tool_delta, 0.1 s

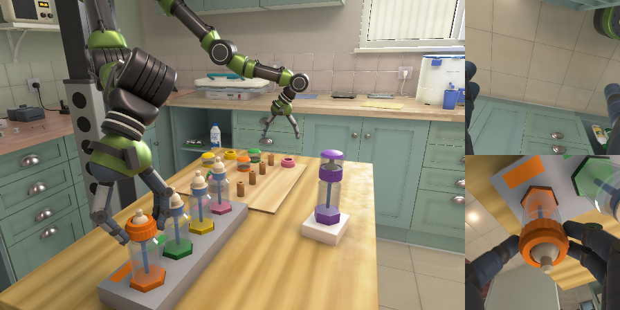R -153 266 421, 16 98 -12, 72 -4 69, 40, tips 0 -29 145, 12 28 146, -12 28 146. L 203 366 1299, 0 100 0, -96 0 26, 126, tips 0 75 145, 12 -74 147, -12 -74 147. Base. Camera 1262, -1 33 94, 100 2 0

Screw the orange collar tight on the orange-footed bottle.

R500500501514498566485t500512497i500491498m500491497 L500500500500500500500 B500500500
